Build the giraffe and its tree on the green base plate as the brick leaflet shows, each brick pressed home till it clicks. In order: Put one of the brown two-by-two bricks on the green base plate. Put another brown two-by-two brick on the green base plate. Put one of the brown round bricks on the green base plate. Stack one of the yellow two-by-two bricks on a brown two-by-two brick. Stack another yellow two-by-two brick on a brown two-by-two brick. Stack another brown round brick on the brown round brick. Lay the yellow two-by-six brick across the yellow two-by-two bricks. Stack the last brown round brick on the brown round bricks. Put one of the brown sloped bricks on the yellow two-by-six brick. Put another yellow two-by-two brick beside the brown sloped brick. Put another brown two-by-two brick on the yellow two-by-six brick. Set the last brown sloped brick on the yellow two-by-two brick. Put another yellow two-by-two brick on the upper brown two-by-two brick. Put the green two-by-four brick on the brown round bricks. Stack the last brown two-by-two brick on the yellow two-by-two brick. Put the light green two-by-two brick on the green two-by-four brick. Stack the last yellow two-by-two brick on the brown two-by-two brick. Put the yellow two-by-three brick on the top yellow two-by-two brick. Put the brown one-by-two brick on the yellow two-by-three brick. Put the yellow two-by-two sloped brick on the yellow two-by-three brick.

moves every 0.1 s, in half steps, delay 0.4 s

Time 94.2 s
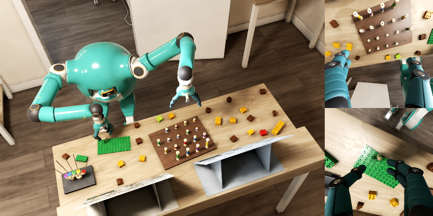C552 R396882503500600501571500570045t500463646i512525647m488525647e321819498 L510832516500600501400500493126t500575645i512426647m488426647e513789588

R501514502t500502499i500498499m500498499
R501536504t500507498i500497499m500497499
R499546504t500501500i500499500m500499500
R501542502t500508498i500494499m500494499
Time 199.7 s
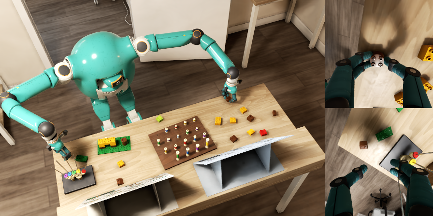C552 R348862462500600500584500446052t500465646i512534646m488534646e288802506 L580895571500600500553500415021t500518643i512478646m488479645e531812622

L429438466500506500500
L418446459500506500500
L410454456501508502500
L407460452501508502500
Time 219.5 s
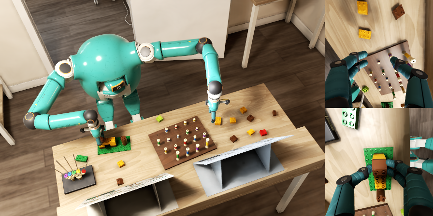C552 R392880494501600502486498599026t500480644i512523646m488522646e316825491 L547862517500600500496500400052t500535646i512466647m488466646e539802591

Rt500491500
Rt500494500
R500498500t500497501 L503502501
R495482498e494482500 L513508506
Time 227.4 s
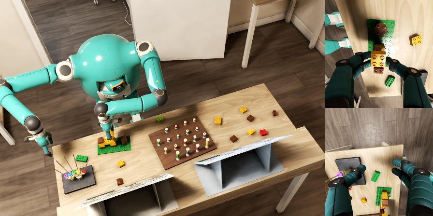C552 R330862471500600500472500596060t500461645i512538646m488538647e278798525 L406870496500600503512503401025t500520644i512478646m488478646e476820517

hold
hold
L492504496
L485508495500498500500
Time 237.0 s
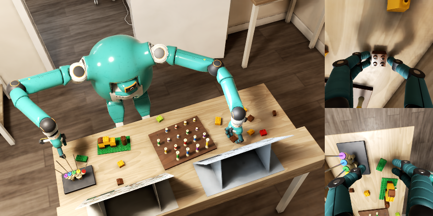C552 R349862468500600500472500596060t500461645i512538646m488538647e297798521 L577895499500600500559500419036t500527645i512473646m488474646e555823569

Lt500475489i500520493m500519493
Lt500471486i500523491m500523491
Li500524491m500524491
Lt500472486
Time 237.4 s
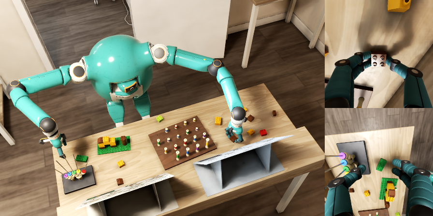C552 R349862468500600500472500596060t500461645i512538646m488538647e297798521 L577895499500600500559500419028t500522644i512477646m488477646e555823569

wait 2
L498480501
L494456500
L480430498500504500500
L463418498500508500500
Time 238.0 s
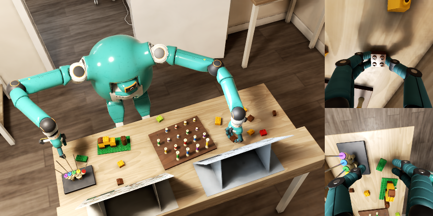C552 R349862468500600500472500596060t500461645i512538646m488538647e297798521 L577895499500600500559500419025t500520644i512478646m488478646e555823569

L444418497500508500500e504454518
L427424496501508502500
L414436497501508502500
L405448495501508502500
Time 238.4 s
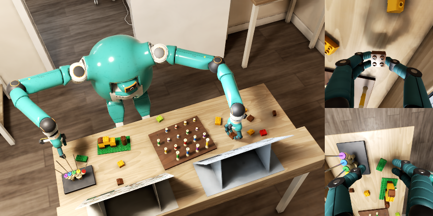C552 R349862468500600500472500596060t500461645i512538646m488538647e297798521 L575886499500600500558500418025t500520644i512478646m488478646e556819571

L399458496501508502500
L394466495501510502500
L394472495501510502500
L392478496503508501500
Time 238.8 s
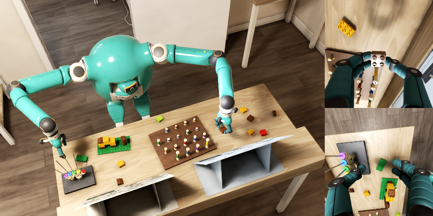C552 R349862468500600500472500596060t500461645i512538646m488538647e297798521 L561870499500600500552500415025t500520644i512478646m488478646e557811574

L392484496503508501500
L390488494501510502500
L390490496501510502500
L390492496501508502500e476504445
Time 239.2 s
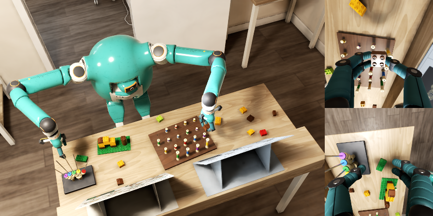C552 R349862468500600500472500596060t500461645i512538646m488538647e297798521 L536861499500600500546500411025t500520644i512478646m488478646e556809571

L390496496501508502500
L388500495501508502500
L388504495501510502500
L390504496500510500500
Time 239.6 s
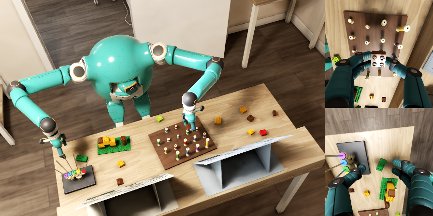C552 R349862468500600500472500596060t500461645i512538646m488538647e297798521 L512859498500600501540501408025t500520644i512478646m488478646e552811562

L391506498500508500500
L390506496501508502500
L390508496501510502500
L390512496501510502500
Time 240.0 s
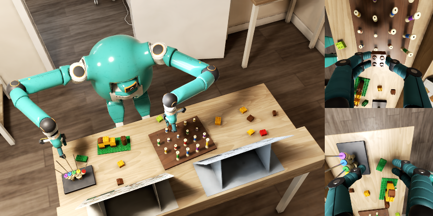C552 R349862468500600500472500596060t500461645i512538646m488538647e297798521 L488859497500600501533501406025t500520644i512478646m488478646e545813548

L390512496501508502500
L390514496500508500500
L392516496500508500500e414502450
L392520496500508500500
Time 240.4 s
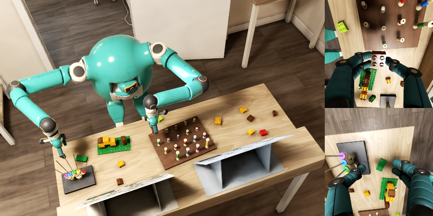C552 R349862468500600500472500596060t500461645i512538646m488538647e297798521 L465861497500600501527501404025t500520644i512478646m488478646e532816533

L393522498501510502500
L395522497501510502500
L401524497498508501500
L410526498498506501500
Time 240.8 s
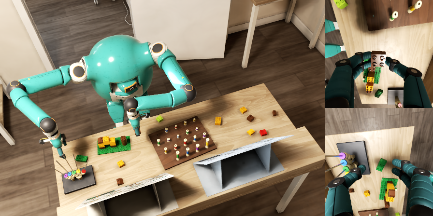C552 R349862468500600500472500596060t500461645i512538646m488538647e297798521 L441864496500600502521502402025t500520644i512478646m488478646e513817521

L427526498498506501500
L444524499
L463522498501502502500
L480520498
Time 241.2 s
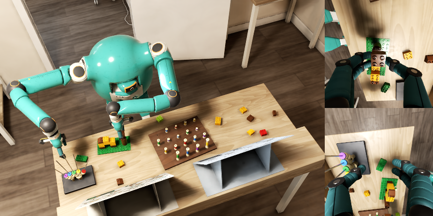C552 R349862468500600500472500596060t500461645i512538646m488538647e297798521 L419869496500600502515502401025t500520644i512478646m488478646e493819514

L491512499
L498504501498500501500
L500500500
hold
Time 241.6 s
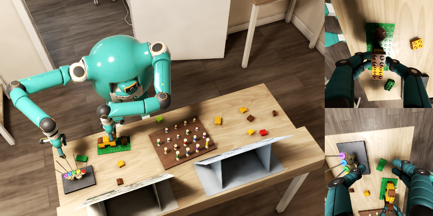C552 R349862468500600500472500596060t500461645i512538646m488538647e297798521 L409874496500600503512503401025t500520644i512478646m488478646e481821513

L498500501
L491504499
L484508497
L489510498
L496510499
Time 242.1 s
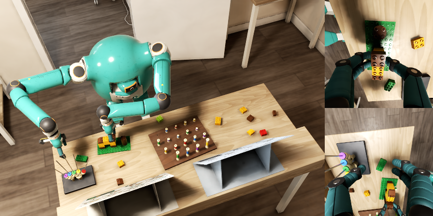C552 R349862468500600500472500596060t500461645i512538646m488538647e297798521 L408875496500600502513502401025t500520644i512478646m488478646e480822513

L500508500
L500506500
L500510500
L500514500
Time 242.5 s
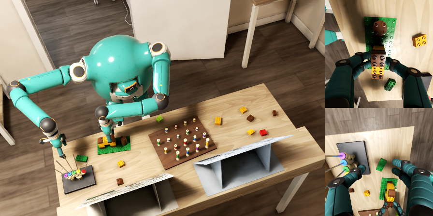C552 R349862468500600500472500596060t500461645i512538646m488538647e297798521 L406876496500600502512502401025t500520644i512478646m488478646e478823513

L500516500
L500520500
L500518500
hold
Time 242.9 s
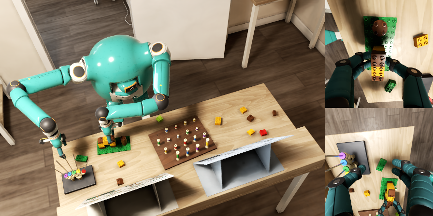C552 R349862468500600500472500596060t500461645i512538646m488538647e297798521 L406878496500600502512502401025t500520644i512478646m488478646e478824513

hold
L501508502t500485495i500512497m500512497
L501500502499500498500t500500501i500501500m500501500
L500500500t500501500i500499500m500499500
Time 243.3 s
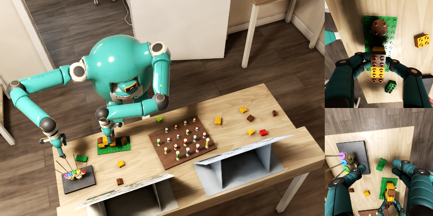C552 R349862468500600500472500596060t500461645i512538646m488538647e297798521 L406879496500600502512502401025t500520643i512478645m488478645e478824513

Lt500502500i500497500m500497500
Lt500503499i500497500m500497500
Lt500506500i500495500m500495500
Lt500507500m500495500
Lt500506501
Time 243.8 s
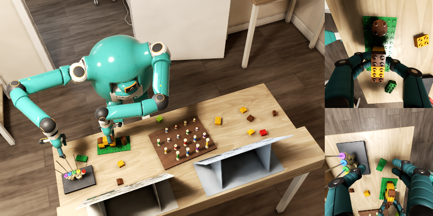C552 R349862468500600500472500596060t500461645i512538646m488538647e297798521 L406879496500600502512502401028t500522644i512476646m488477646e478824513

R500496500 L503498501i500498500
R500478500 L510484503t500502501
R502456499 L522470503500502500500t500505501i500495501m500496501
R506432500 L549464506500506500500
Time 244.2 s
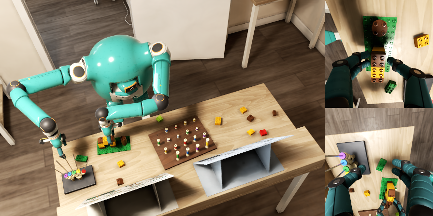C552 R349862468500600500472500596060t500461645i512538646m488538647e297798521 L406879496500600502512501401040t500528644i512471646m488471646e478824513

R510414499 L575466507500510500500
R517404494 L593470512502514499500m500498500
R526402491 L602476513502518499500
R543410485 L605482514500518500500
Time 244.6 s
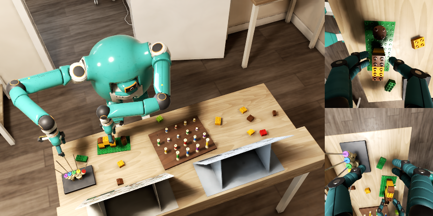C552 R349857468500600500472500596060t500461645i512538646m488538647e297797522 L408876496500600501512501401045t500531645i512470646m488470646e480822513

R560426477e553502434 L605484514500518500500
R579460470502500499500e566486434 L607486513502518499500
R592492465e567480442 L606488511502518499500
R594522465e566490447 L607492513500518500500
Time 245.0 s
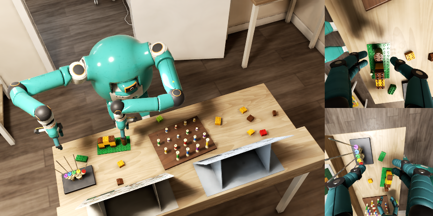C552 R354835466500600500472500596060t500461645i512538646m488538647e300797517 L429869498500600501500501400051t500535646i512466647m488466647e498819515

R589540464 L605490514500518500500
R584558468 L605494514502518499500
R579564470 L604492512499518498500
R575570471 L607492513499518498500
